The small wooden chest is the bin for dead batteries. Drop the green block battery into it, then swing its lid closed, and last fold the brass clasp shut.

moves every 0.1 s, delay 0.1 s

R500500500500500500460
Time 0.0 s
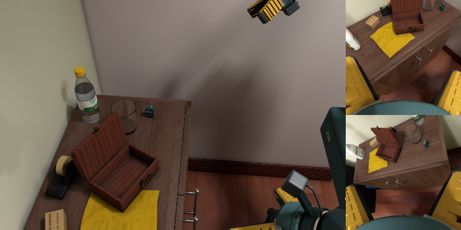C546 R556610459424559475500539592087e643523437 L534621316440560553574515566087e616525285

R497502500501500499460
R493504499502499498460
R484510498504498495500
R474516498507497493462
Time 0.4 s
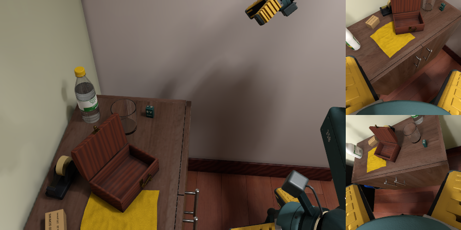C546 R553612459426563475500536593065e641524439 L534621316440560553574515566087e616525285

R464522498509497490500
R459527497511496488500
R455530496512496488500
R454532496512497489500
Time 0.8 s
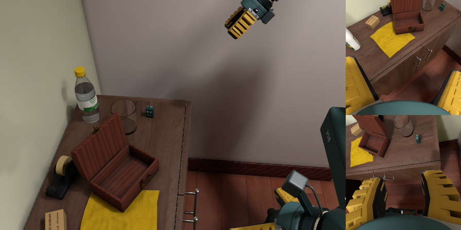C546 R539621458436575480499525597047e630526445 L534621316440560553574515566087e616525285

R455533496511498491500
R458534495511498493500
R460537495510499496500
R462540495509500499500
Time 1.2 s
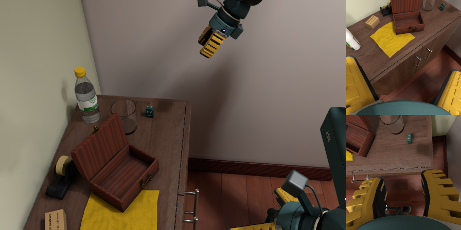C546 R519637456447584492498508600047e603535449 L534621316440560553574515566087e616525285

R466544496508502503500
R471546496507503508500
R477548496505505512500
R483546497503505515500e485555548
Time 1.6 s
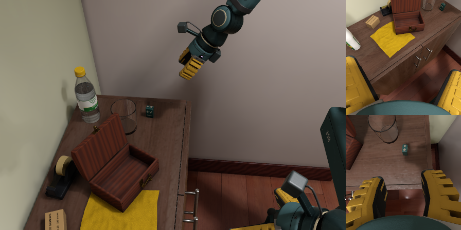C546 R506656454440580502501499600047e587550458 L534621316440560553574515566087e616525285

R486542498502506518500e490559547
R487540498501506519500e491562541
R487540498500506519500e490566534
R486539499501505519500
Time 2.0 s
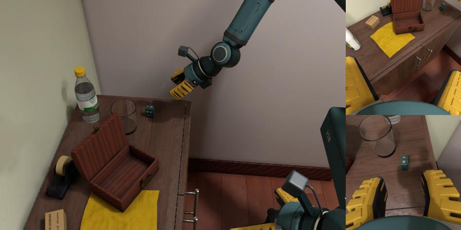C546 R500672452422563508509498600047e582574473 L534621316440560553574515566087e616525285

R485538500501506518500
R484535500501505517500
R486527501501504514500
R491520502501503509500
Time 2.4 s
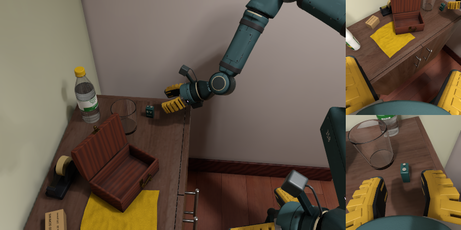C546 R493686452411543515516500599047e578600479 L534621316440560553574515566087e616525285

R495510502501502505500
hold
hold
hold
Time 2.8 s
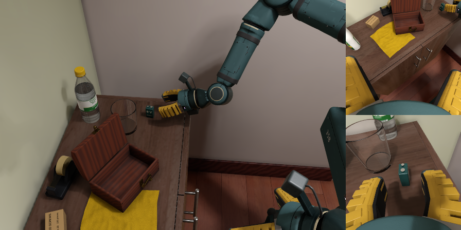C546 R492689453409539517518500598047e578604479 L534621316440560553574515566087e616525285

R496503501500501500500
R490507501500502500500
R483512501500503500500
R479514502500503500500
R479513502500503500500
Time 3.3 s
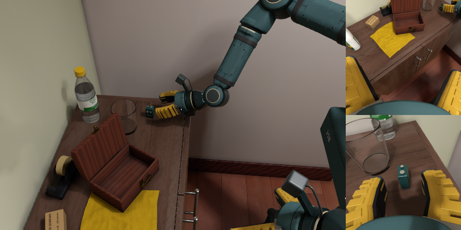C546 R487692453410539519521500598047e574609476 L534621316440560553574515566087e616525285

R482511503
R485508503
R489506503e493506493
R494503502
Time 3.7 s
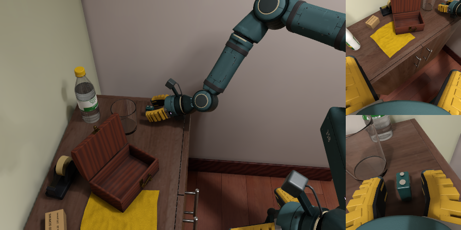C546 R480696454410539521523500597047e572614473 L534621316440560553574515566087e616525285

hold
R500500500
R500500500500500500460
R500500500500500500460
R500500500500500500460
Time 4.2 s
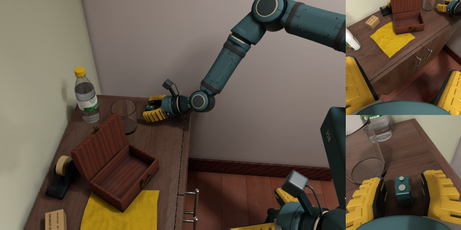C546 R479697455410539521523500597047e571614472 L534621316440560553574515566087e615525285

hold
R500500500500500500460
R500500500500500500476
hold
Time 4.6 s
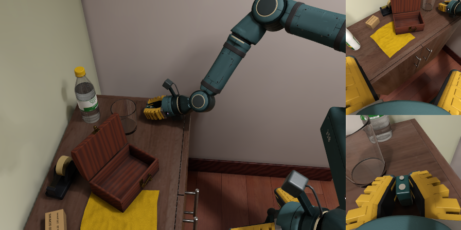C546 R479696455410539521523500597015e571614472 L534621316440560553574515566087e615525285

hold
hold
hold
R501495498499501499500
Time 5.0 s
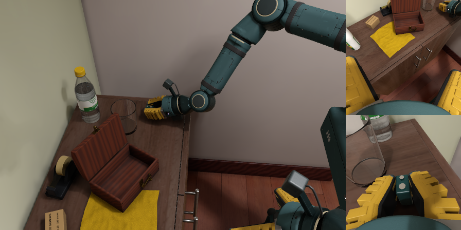C546 R479696455410539521523500597014e571614472 L534621316440560553574515566087e615525285

R503487495499502497500
R505471490498504496500
R508460485498506494500
R507454476497508492500
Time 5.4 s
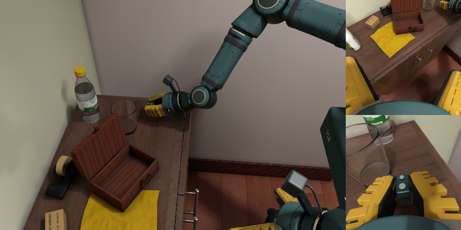C546 R481689452413543524527501596014e570608472 L534621316440560553574515566087e615525285

R503454467497509490500
R494463458496509489500
R487474450496509489500
R482487446496508489500
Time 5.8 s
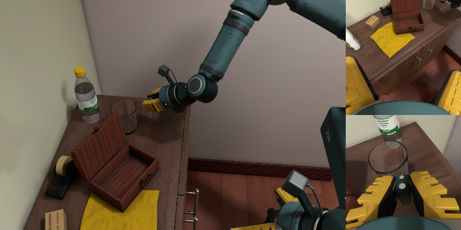C546 R481673438423556531538501593014e567589465 L534621316440560553574515566087e615525285

R481496442495507489500
R483503442494507488500
R486506441493506487500
R488508442492505485500
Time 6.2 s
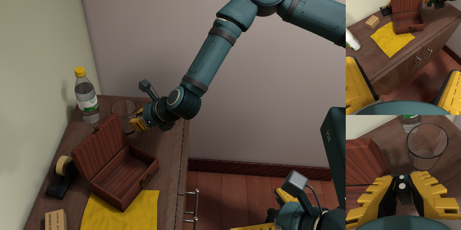C546 R473672412438571533548501588014e554589443 L534621316440560553574515566087e615525285

R490510442492505485500
R492511447492505486500
R494510454493504488500
R496507466494503491500
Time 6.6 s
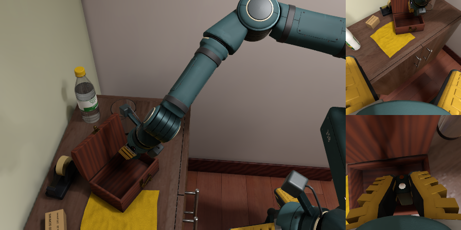C546 R469675393454584529553500584014e548595431 L534621316440560553574515566087e615525285

R498505479496501495500
R499502491498501498500
R500501497499500499500
R500500500
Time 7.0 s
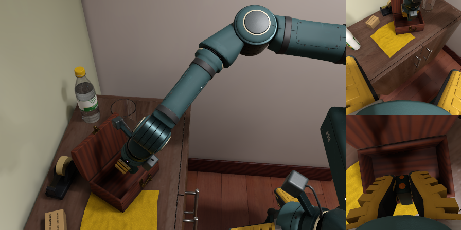C546 R468677385461588526555500583014e546600423 L534621316440560553574515566087e615525285

hold
hold
R500506501
R499513501
R498522501
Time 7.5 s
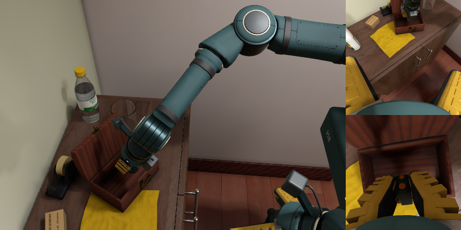C546 R468678385461588525555500584014e546600423 L534621316440560553574515566087e615525285

R497528501
R499527500
R499522501
R499517500
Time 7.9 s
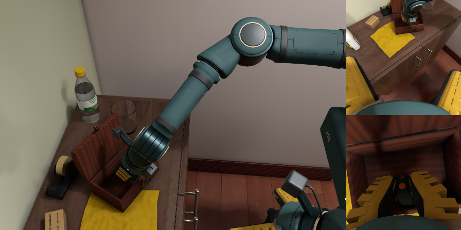C546 R468688385461588526555500584014e545607421 L534621316440560553574515566087e615525285

R500514500500499500526
R500507500
hold
R500500500
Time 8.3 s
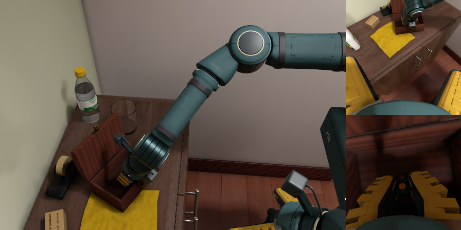C546 R467694385461588525554500584029e545611420 L534621316440560553574515566087e615525285

hold
hold
hold
R501494500
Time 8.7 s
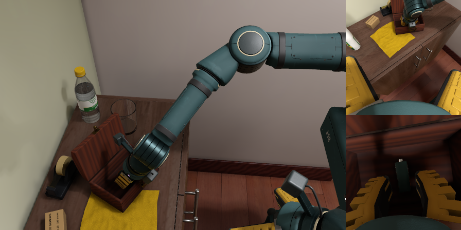C546 R467694385461588525554500584034e545611420 L534621316440560553574515566087e615525285

R502486499
R502471499501500501500
R501460499502500503493
R495452503505500508500
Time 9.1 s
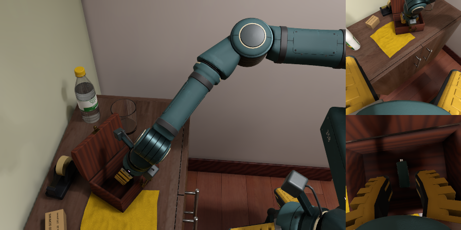C546 R468686385460588526554500584034e545607421 L534621316440560553574515566087e615525285

R488452508508500512500
R482458512510501514500
R478464514510501515500
R478469514510500515500
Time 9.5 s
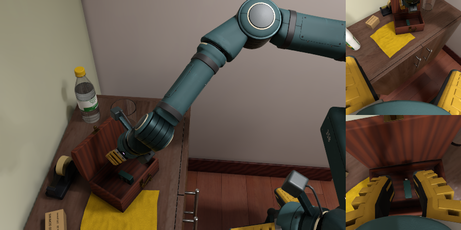C546 R462666389444574537555500584028e547593421 L534621316440560553574515566087e615525285

R480471514509500514500
R486478510507500511500
R491486506504500507500
R495494503
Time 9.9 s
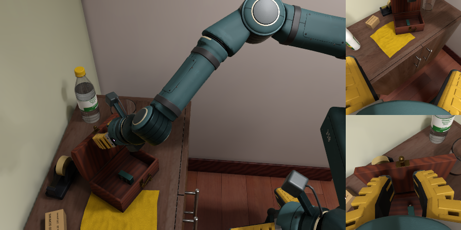C546 R456657393434562543555500584028e547589420 L534621316440560553574515566087e615525285

R498498501501500501500
hold
hold
R495502504
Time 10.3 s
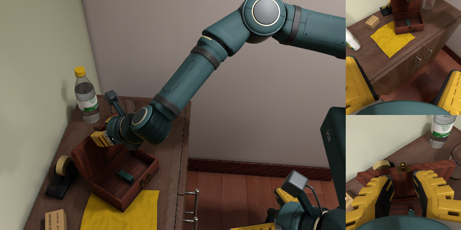C546 R455656394433560544555500584028e547589419 L534621316440560553574515566087e615525285

R490504508
R485505511
R483505512
R485503510
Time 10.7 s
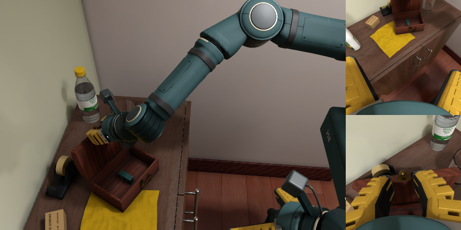C546 R450658397433560544555500584028e546593418 L534621316440560553574515566087e615525285

R489503508
R493501504
R497501502
hold
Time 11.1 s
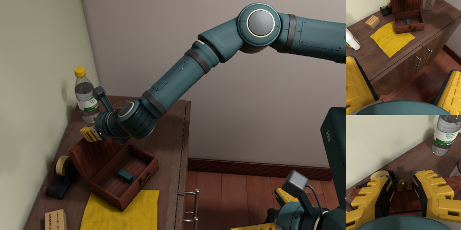C546 R446658400433560544555500584028e546595418 L534621316440560553574515566087e615525285

R500501500500500500471
hold
hold
hold
R500501501
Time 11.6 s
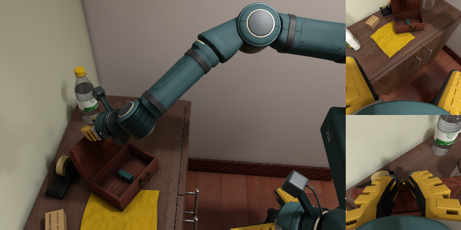C546 R446658400433560544554500584005e546595418 L534621316440560553574515566087e615525285

hold
R501502500
R506501496500501500500
R512500492
